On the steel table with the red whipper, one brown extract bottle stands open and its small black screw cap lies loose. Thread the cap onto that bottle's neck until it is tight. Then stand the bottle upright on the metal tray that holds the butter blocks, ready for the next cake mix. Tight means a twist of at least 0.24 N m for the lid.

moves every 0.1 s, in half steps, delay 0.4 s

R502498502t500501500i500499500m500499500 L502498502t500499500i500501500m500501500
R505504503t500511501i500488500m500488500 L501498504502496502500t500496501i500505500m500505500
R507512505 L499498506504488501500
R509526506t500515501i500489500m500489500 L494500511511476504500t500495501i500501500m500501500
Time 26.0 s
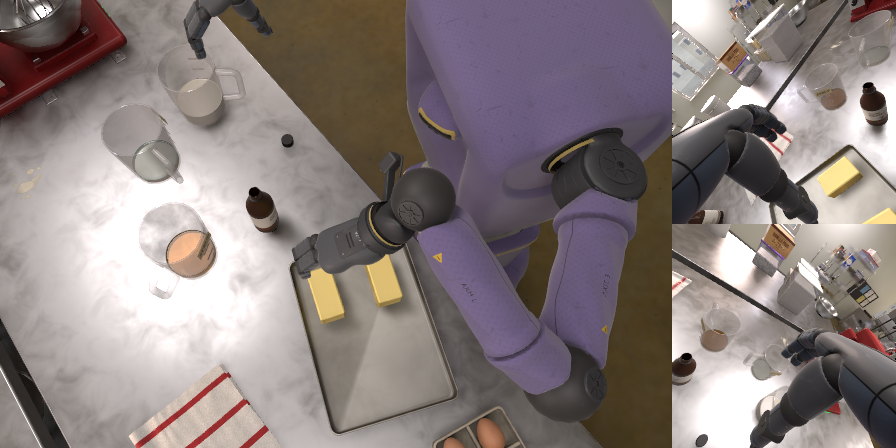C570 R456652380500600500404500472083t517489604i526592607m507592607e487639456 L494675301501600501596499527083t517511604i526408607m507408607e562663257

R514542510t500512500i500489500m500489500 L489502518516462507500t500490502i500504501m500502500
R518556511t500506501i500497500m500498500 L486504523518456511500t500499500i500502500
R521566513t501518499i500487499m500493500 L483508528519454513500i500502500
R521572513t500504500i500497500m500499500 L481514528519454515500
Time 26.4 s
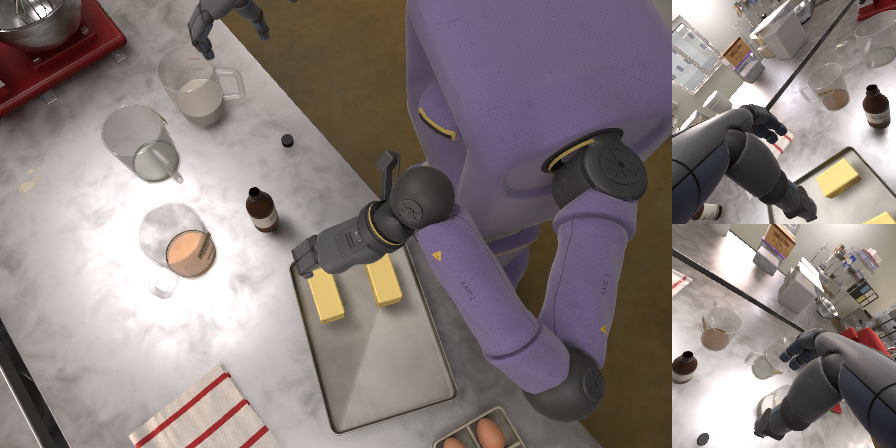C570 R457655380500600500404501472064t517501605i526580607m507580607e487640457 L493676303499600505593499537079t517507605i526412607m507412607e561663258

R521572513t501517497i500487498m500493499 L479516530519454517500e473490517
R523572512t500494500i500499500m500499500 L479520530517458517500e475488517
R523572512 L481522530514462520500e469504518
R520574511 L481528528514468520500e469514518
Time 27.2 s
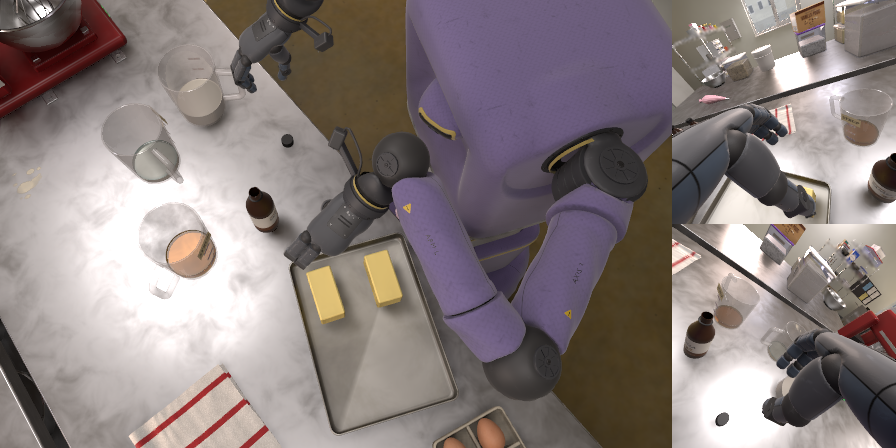C570 R465684384500600500404500472042t517512606i526570607m507570607e483653466 L484683314470593521555500583076t517506605i526414607m507414607e551663263

R516574509 L484534521510492523500
R513572506 L484536521508498521500
R513570506 L485536519508502521500
R511564504 L485536517510506523500
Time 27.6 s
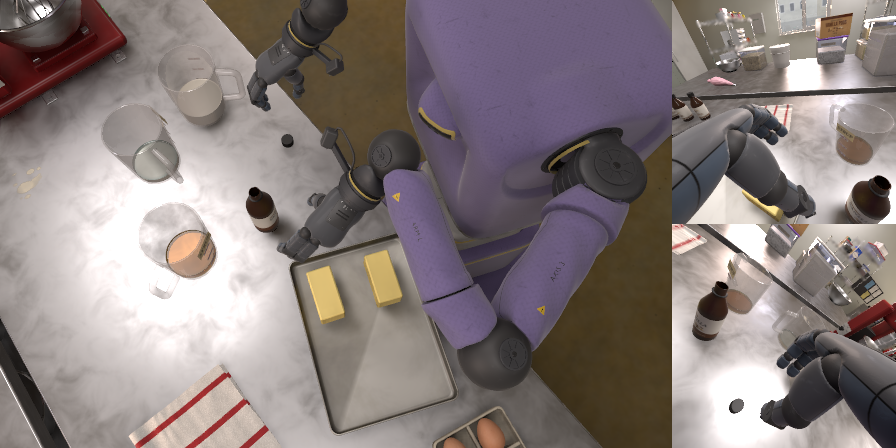C570 R469703387500600500404501472045t517510606i526570607m507570607e481663469 L478691320449583523540500591076t517506605i526414607m507414607e544671267

R507554503 L487538517510512523500
R505540503 L486540515510516523500e522536488
R505526503 L486540515510520521500
R502512502 L486538515512522520500
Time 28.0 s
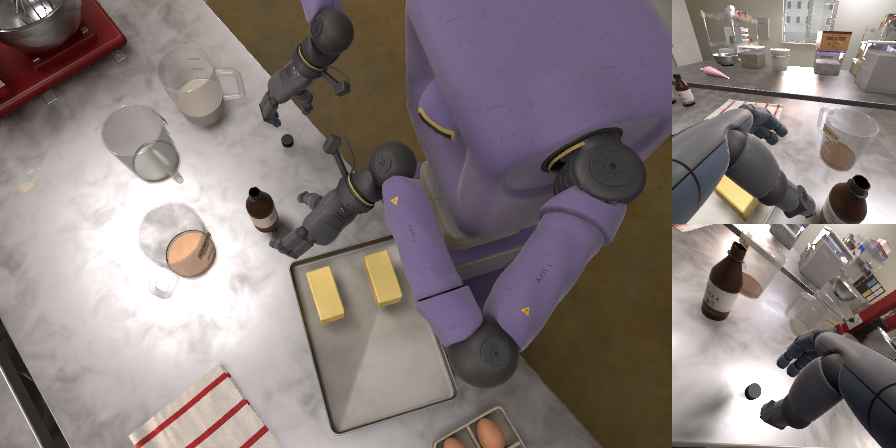C570 R471719388501600500404501472045t517510606i526570607m507570607e481672470 L474699324437572529541500591076t517506605i526414607m507414607e544680267

R502504500 L486538513512524520500
L488536510511526518500
L490532510511524516500
L492528510510518512500
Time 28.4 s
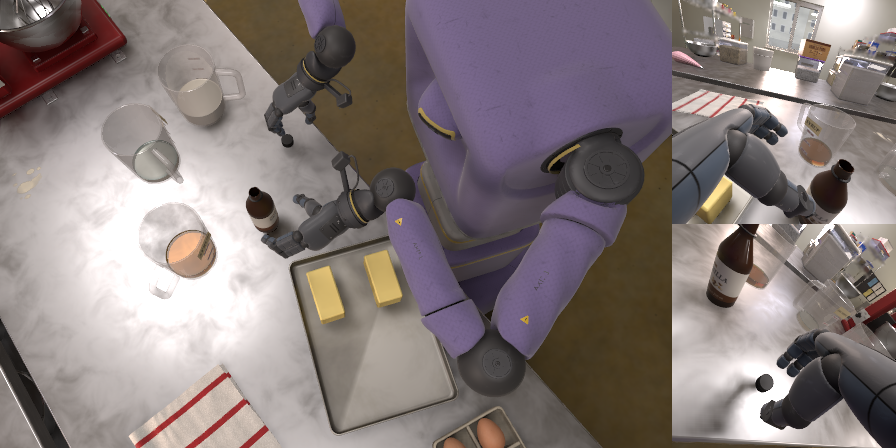C570 R472726388501600500404501472045t517509606i526570607m507570607e481675470 L470708328432558544554500584076t517506605i526414607m507414607e549688264

L493524507507512507500
L495516507503506504500
L497508505500502502500e496500503
L499502504
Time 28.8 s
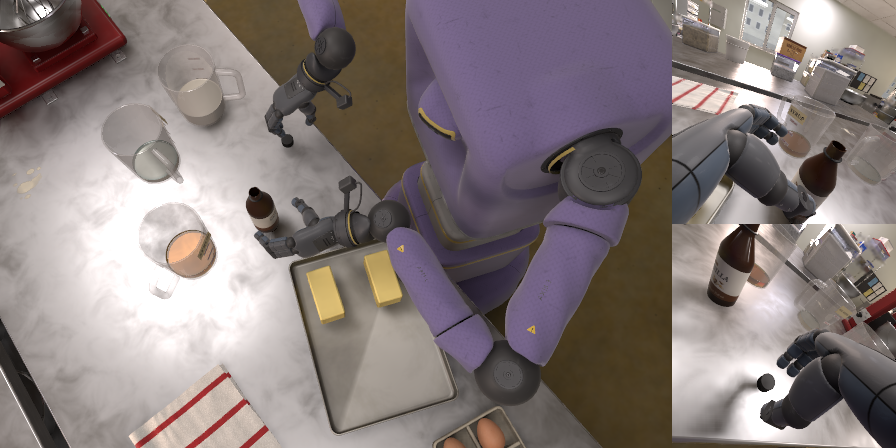C570 R472726388501600500404501472045t517510606i526570607m507570607e481676470 L468715330434546560567500574076t517506605i526414607m507414607e556695262

hold
hold
hold
hold
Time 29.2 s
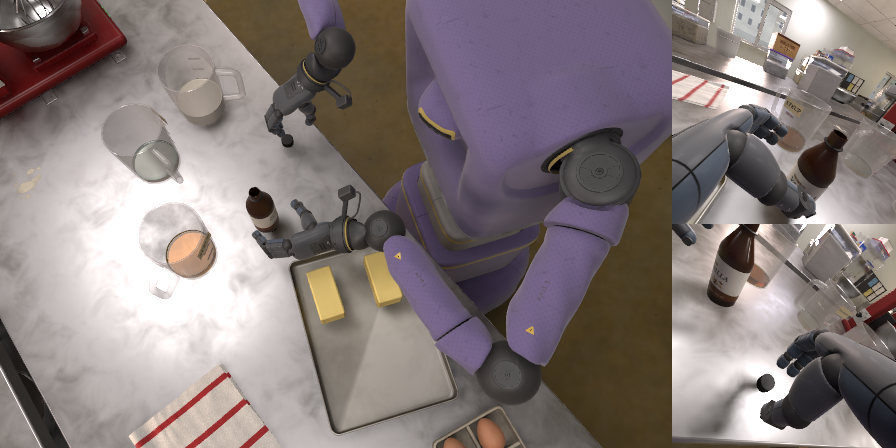C570 R472726388501600500404501472045t517509606i526570607m507570607e481675470 L467718331435544562569500572076t517506605i526414607m507414607e556696263

hold
hold
R503494504 L505494503
hold
R502496502
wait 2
R494502499500502502500 L497502505
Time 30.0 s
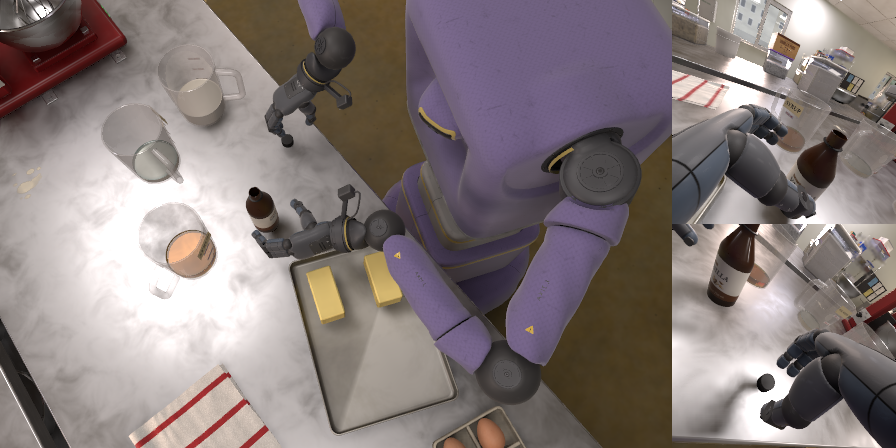C570 R472726388501600500404501472045t517509606i526570607m507570607e481675470 L467718331435544562569500572076t517506605i526414607m507414607e556696263

R487508496 L490508510
R483518495 L485514517
R481526495 L481516520
R487530498 L480514522500502500500
R494532499 L480514522
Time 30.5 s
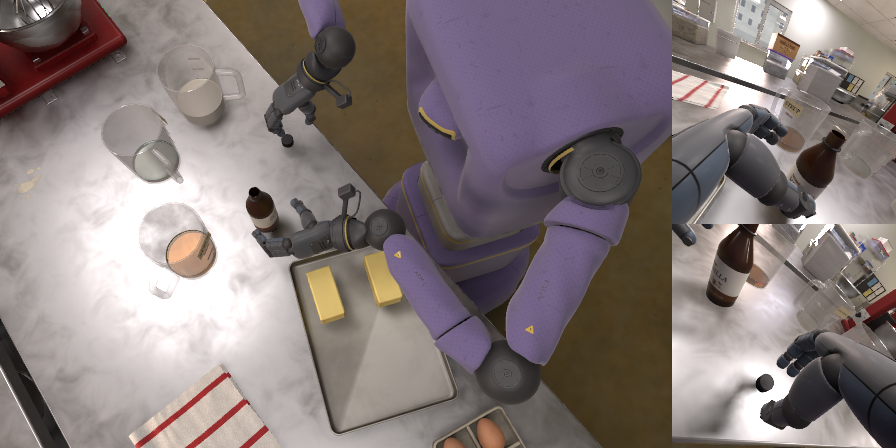C570 R470727388500600500404500473045t517509606i526570607m507570607e481676469 L466718332435544562569500572076t517506605i526414607m507414607e555697264

R498530500 L483512517e484526521
R502526500498500500500t500506500i500494500m500494500 L484510515t500493500i500506500m500506500e487528521
R502516500t500512500i500488500m500488500 L490506512t500487500i500512500m500512500
R502508502t500512500i500488500m500488500 L496502509t500487500i500512500m500512500
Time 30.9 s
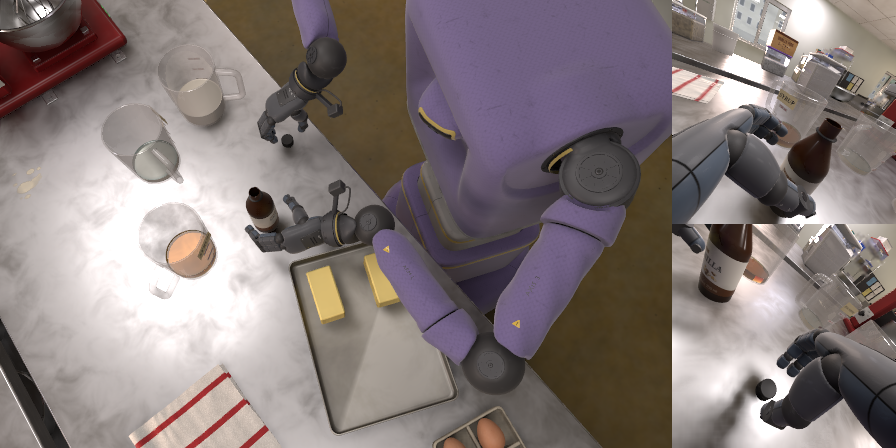C570 R467733387500600500404500473045t517509606i526570607m507570607e481679469 L461722336436544563570500572076t517506605i526414607m507414607e550700268

R502504502t500511500i500489500m500489500 Lt500488500i500511500m500511500
Rt500503500i500494500m500494500 Lt500487500i500512500m500512500
Rt500499500i500499500m500499500 Lt499500500i500512500m500512500
Rt501513496i500492496m500496498 L500498500t500493499i500504499m500502499
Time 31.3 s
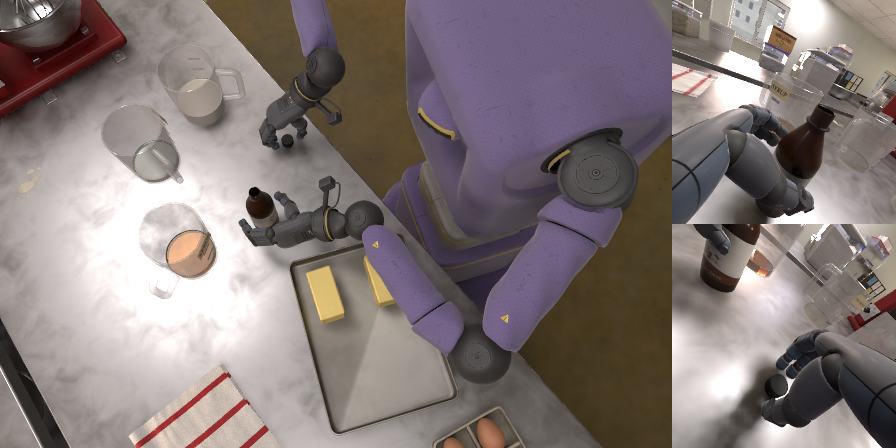C570 R467738387500600500404500473030t517517606i526563607m507563607e481682469 L458725339436544563570500572060t517497606i526422607m507422607e548704271

Rt503527490i500483492m500491496 Lt501476496i500511496m500504498
Rt504536483i500477487m500487494 Lt503460490i500518494m500507498
Rt504534484 Lt503460488i500524492m500512497
Rt504534484i500476487m500486494 Lt503461488i500527491m500516497
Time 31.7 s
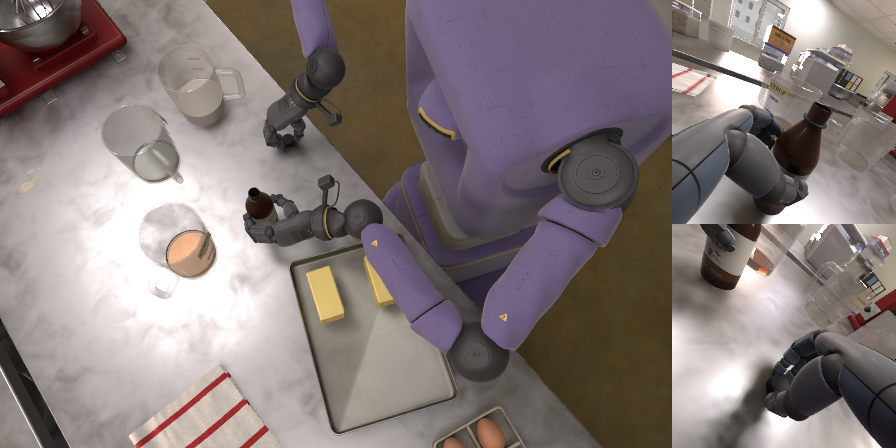C570 R467738387500600500404500473021t517520606i526557607m507557607e481682469 L458725339436544563570500572046t517494606i526432607m507432607e548704271

Rt505533485i500476488 Li500528491
Rt504530486i500478489m500487495 Lt503463487
Rt504527489i500481491m500489496 Lt503462487i500527491
Rt504524491i500483493m500491497
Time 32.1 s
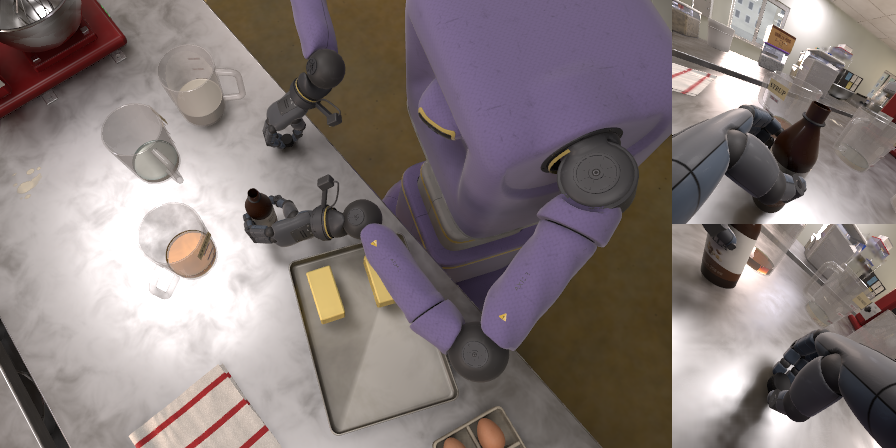C570 R467739387500600500404500473016t516524605i526555606m507555606e481682469 L458725339436544563570500572041t517487605i526430606m507430606e548704271

R502488500t503521493i500485494 L505492503
R502472500t503519494i500486494m500492497 L509480506
R504446499500500502500t502518494 L519470515500506500500
R508418497499500506500t502517495i500487495 L532464529500520500500
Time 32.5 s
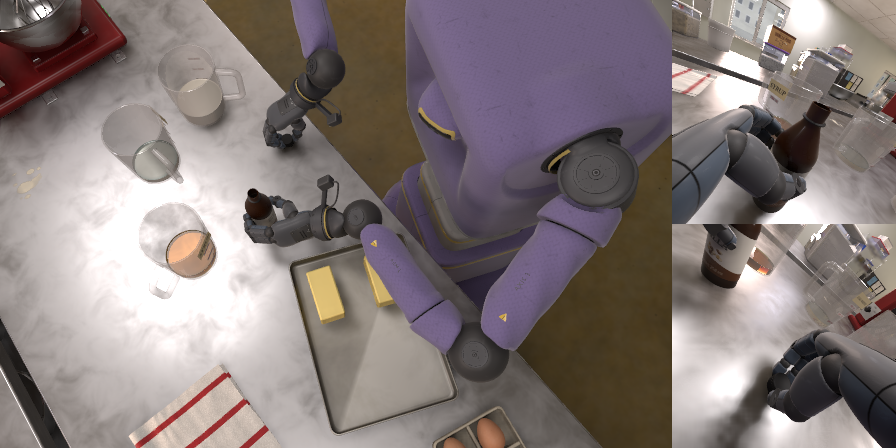C570 R467739387500600500404500473016t516524605i526555606m507555606e481682469 L458725339436544563570500572041t517487606i526431606m507431606e548704271

R513398492497500509500t502519494 L544466541500530502500e509474482
R518390485498500511500t503520493i500485494 L549476544500538502500e511472482
R522388476496500511500t503522493m500491497 L551484548500542500500e511476484
R527392469496500511500t503523492i500484493 L551490548500542500500e510478486
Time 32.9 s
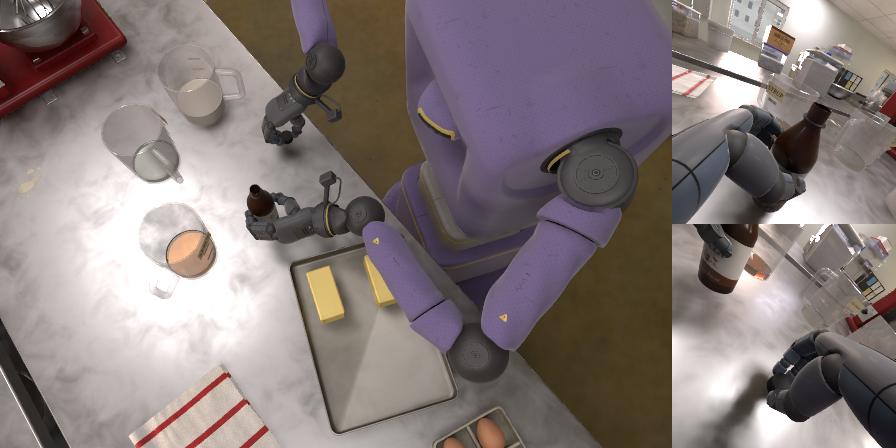C570 R467730386499600499404499473017t517523605i526556606m507556606e480677469 L461721342438544565572500569041t516487606i526431606m507431606e549702269

R537400459496500513500t503524491i500483492m500490496 L549496548500542500500
R546408449498500513500 L547502544500542500500
R550430440498500511500e507446426 L539506536500538500500
R551464436496500511500e516448418 L525508524500532500500
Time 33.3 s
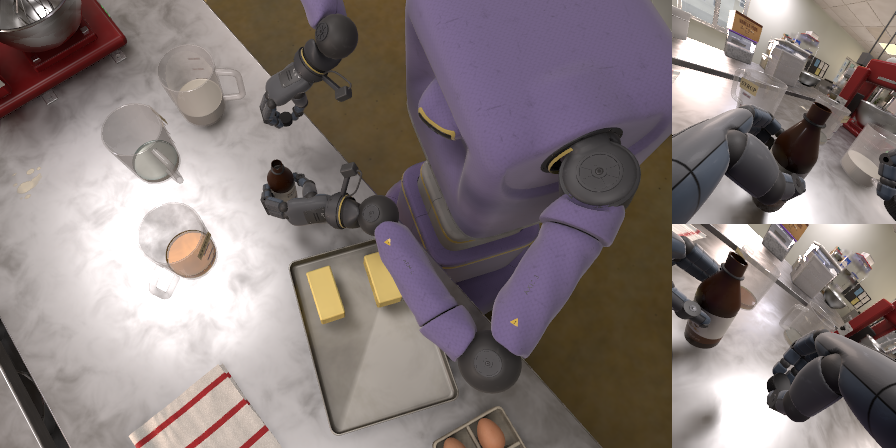C570 R470707382491600497404490473017t517523605i526555606m507555606e480664464 L472717352459544580589500545041t516487606i526431606m507431606e551697266

R543496447496500511500e515462434 L513506514500522500500
R525516471497500509500 L505502507500510500500
R511520492497500507500t503523492i500484493m500491497
R504510501
